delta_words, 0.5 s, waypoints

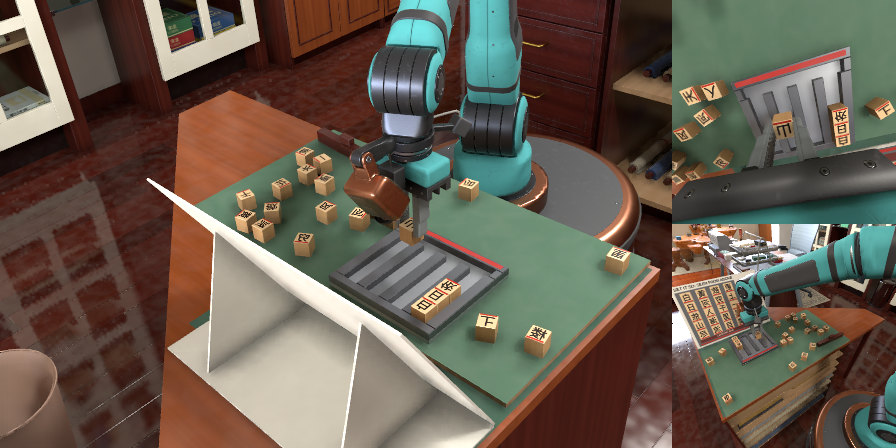R 51 623 863, -1 100 0, 66 1 -75, 25. Camera 1430, -6 58 81, 100 9 0

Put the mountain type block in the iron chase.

R right 63 down 13 near 64 ccw 3 tipright 1 close 25
